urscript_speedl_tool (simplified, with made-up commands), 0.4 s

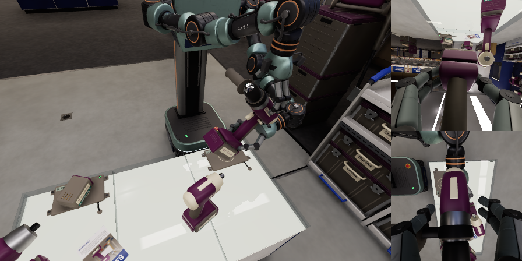R 221 331 467, 0 100 0, 37 0 -93, 81, tips 0 -50 146, 12 48 147, -12 49 146. L 159 489 448, -91 24 -33, 34 3 -94, 58, tips 0 40 145, 12 -35 146, -12 -35 147. Camera 746, 2 71 71, 100 -3 0

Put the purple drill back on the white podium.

right: speedl(in_tool([-0.002, 0.002, 0.028, 0.00, 0.00, 0.00]), a=5)
right: rq_move(108)
right: set_thumb([0.000, 0.009, 0.000])
right: set_index([0.000, -0.006, 0.000])
right: set_middle([0.000, -0.006, 0.000])
left: speedl(in_tool([-0.067, 0.012, -0.012, 0.00, 0.00, 0.00]), a=5)
left: rq_move(169)
left: set_thumb([0.000, 0.000, 0.000])
left: set_index([0.000, 0.000, 0.000])
left: set_middle([0.000, 0.000, 0.000])
